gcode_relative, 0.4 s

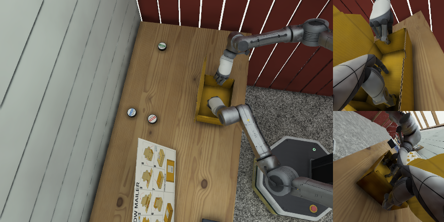R 656 -333 56, 32 14 -94, 3 99 15, 3, tips 17 36 123, 19 62 123, 7 49 69, -11 46 61. L 645 -180 17, 1 0 -100, -55 83 -1, 44, tips 12 -9 133, 17 -92 134, 7 -47 80, -11 -44 71. Base. Camera 718 327 1388, 13 -31 -94, -98 -18 -7

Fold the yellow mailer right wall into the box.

T1 G91 G1 X1.0 Y-2.0 Z-3.1 A-1.1 B-0.1 C0.0 S0.0
T1 M100 (thumb) 1.1 9.6 -4.8
T1 M100 (index) 2.2 -11.5 -7.9
T1 M100 (middle) 0.0 -1.4 2.7
T1 M100 (ring) 0.0 0.0 1.9
T2 G91 G1 X-0.1 Y0.1 Z1.1 A0.0 B0.0 C0.0 S56.6
T2 M100 (index) 0.0 -0.9 0.0
M100 (base) 0.0 -0.1 0.0
